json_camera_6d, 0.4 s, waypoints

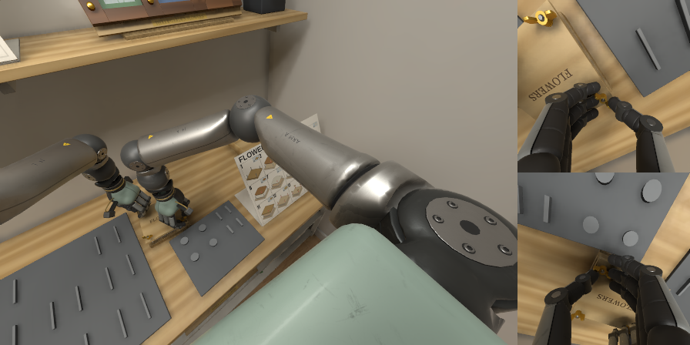R -285 162 684, 0 66 76, -43 68 -59, 14, tips 0 -17 145, 23 15 147, 0 15 146, -23 15 147. L -453 139 707, -1 65 76, -100 -4 2, 13, tips 0 16 145, 23 -14 146, 0 -15 147, -23 -14 146. Base. Head -34 49. Camera 695, 0 -66 -75
{"right": {"position": [-0.285, 0.162, 0.684], "rotation": [0.905, 0.324, -0.277, -0.426, 0.682, -0.594], "gripper": 0.014, "thumb": [0.000, -0.017, 0.145], "index": [0.023, 0.015, 0.147], "middle": [0.000, 0.015, 0.146], "ring": [-0.023, 0.015, 0.147]}, "left": {"position": [-0.453, 0.139, 0.707], "rotation": [-0.043, 0.757, -0.652, -0.999, -0.036, 0.024], "gripper": 0.013, "thumb": [0.000, 0.016, 0.145], "index": [0.023, -0.014, 0.146], "middle": [0.000, -0.015, 0.147], "ring": [-0.023, -0.014, 0.146]}, "base": [0.000, 0.000, 0.000], "head": [-0.593, 0.850]}

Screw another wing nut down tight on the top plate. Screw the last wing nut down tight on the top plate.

{"right": {"position": [-0.285, 0.162, 0.684], "rotation": [0.762, 0.490, -0.424, -0.648, 0.574, -0.501], "gripper": 0.005, "thumb": [0.000, -0.011, 0.143], "index": [0.023, 0.012, 0.146], "middle": [0.000, 0.013, 0.146], "ring": [-0.023, 0.012, 0.146]}, "left": {"position": [-0.453, 0.138, 0.707], "rotation": [-0.307, 0.720, -0.622, -0.952, -0.234, 0.199], "gripper": 0.000, "thumb": [0.000, 0.005, 0.141], "index": [0.023, -0.009, 0.145], "middle": [0.000, -0.009, 0.145], "ring": [-0.023, -0.009, 0.145]}, "base": [0.000, 0.000, 0.000], "head": [-0.591, 0.850]}
